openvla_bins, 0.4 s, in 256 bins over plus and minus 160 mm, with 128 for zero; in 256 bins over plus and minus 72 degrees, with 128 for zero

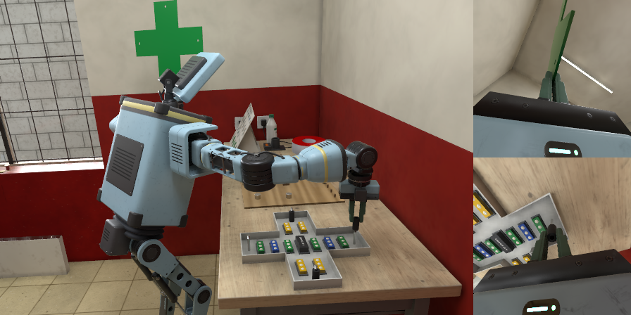R 376 190 1075, 4 95 31, 99 1 -17, 18. L -319 -417 1787, -2 -97 -25, -32 24 -91, 4. Base. Camera 635, -5 -95 -32

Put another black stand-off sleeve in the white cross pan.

128 135 131 128 128 128 1 128 128 128 128 128 128 1 128 128 128
